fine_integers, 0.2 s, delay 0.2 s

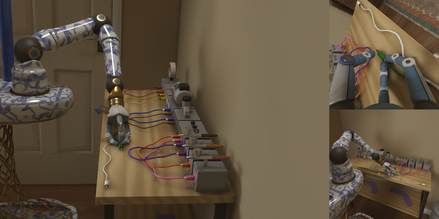R 443 -241 17, 9 -76 -64, -7 64 -76, 22, tips 0 -32 146, 10 7 145, -12 6 146. Base. Camera 421 -1585 660, 13 93 -35, 99 -11 6
44261,-24071,1683,-1609,27992,-13017,2202,0,-3188,14622,974,670,14549,-1195,591,14615,0,0,0

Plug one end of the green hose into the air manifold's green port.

44255,-23982,1401,-1611,28002,-12999,2674,0,-3241,14542,1595,855,14852,-1178,1008,14728,-11,0,-1
